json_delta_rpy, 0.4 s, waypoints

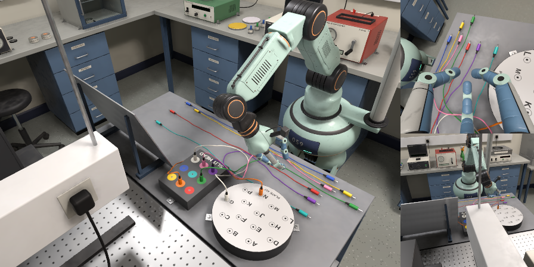R 430 99 121, -39 50 -77, 88 -6 -48, 23, tips 0 -23 147, 15 9 146, -15 9 147. Base. Camera 1043 399 766, -53 -57 -63, -70 71 -4

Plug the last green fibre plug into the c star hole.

{"arm": {"position": {"x": -34.6, "y": 60.5, "z": -20.8}, "rotation": {"roll": -1.7, "pitch": 16.6, "yaw": -21.0}, "thumb": {"thumb_x": 0.0, "thumb_y": 0.2, "thumb_z": -0.7}, "middle": {"middle_x": -0.3, "middle_y": -0.3, "middle_z": -0.1}}, "base": {"forward": 0.1, "left": 0.0, "turn_left": 0.0}}
